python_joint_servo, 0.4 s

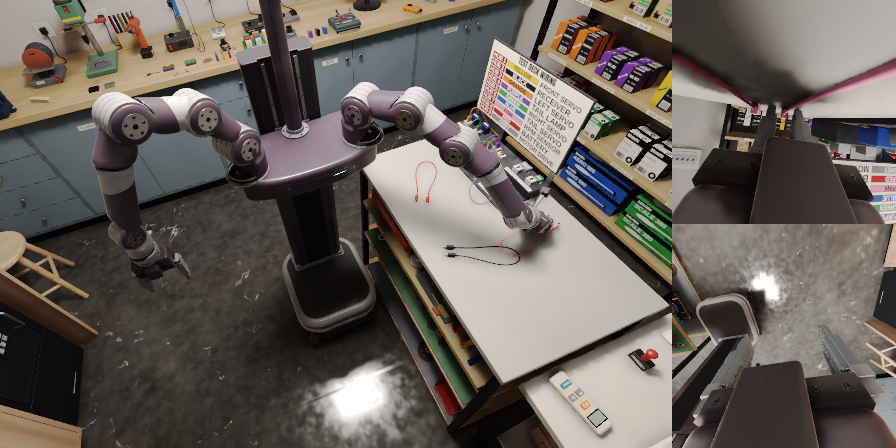R joints 60 29 23 106 0 22 -60, 238 -499 121, 0 0 -100, 0 -100 0, 94. L joints 37 79 26 33 100 -47 125, 436 670 19, -14 79 -59, -99 -17 1, 24. Torso joints 771. Base. Camera 917 -177 978, -61 17 -78, 36 93 -8
right.servo_j([1.052, 0.506, 0.410, 1.843, 0.000, 0.385, -1.052])
right.gripper.move(0.094)
left.servo_j([0.643, 1.379, 0.455, 0.575, 1.745, -0.815, 2.175])
left.gripper.move(0.024)
torso.move(0.771)
base.move(0.000, 0.000, 0.000)

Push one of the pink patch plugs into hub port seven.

left.servo_j([0.645, 1.380, 0.453, 0.575, 1.745, -0.815, 2.173])
left.gripper.move(0.000)
